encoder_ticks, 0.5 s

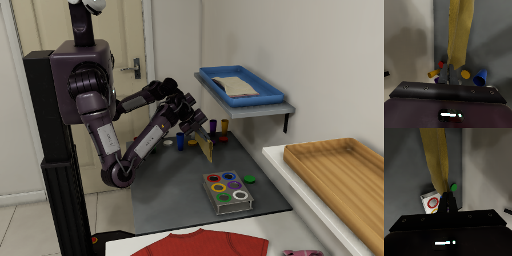R joints 11 19 -35 122 -3 -90 -49, 500 -74 194, 60 2 -80, 80 2 60, 2. L joints 2 17 -21 126 -17 -89 -45, 493 132 194, 60 2 -80, -80 -2 -60, 3. Torso joints 770. Base. Camera 224 -1253 797, 16 89 -42, 98 -18 -1
2174,2260,1647,3434,2012,1028,1490,2,2073,2242,1812,3485,1854,1041,1535,3,770,0,0,2048

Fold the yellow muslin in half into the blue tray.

2126,2248,1698,3561,2038,922,1415,2,2082,2197,1778,3578,1853,902,1536,6,770,0,0,2048
